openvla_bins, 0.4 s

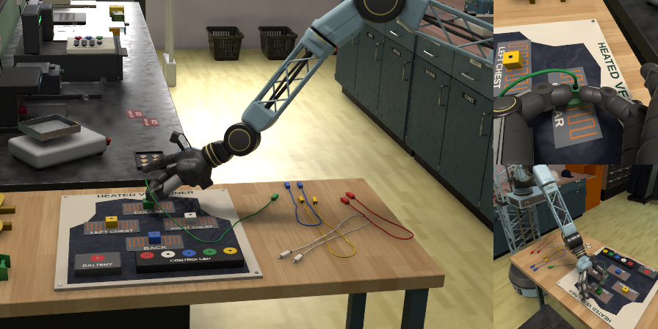R -246 68 1968, -85 47 22, 4 -36 93, 6, tips 0 -16 158, 30 94 176, 0 13 160, -30 95 176. Base. Camera 1701, 4 -93 -36

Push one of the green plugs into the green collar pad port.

139 120 126 129 128 126 18 128 125 127 128 128 128 128 131 127 128 128 128 128 128 128
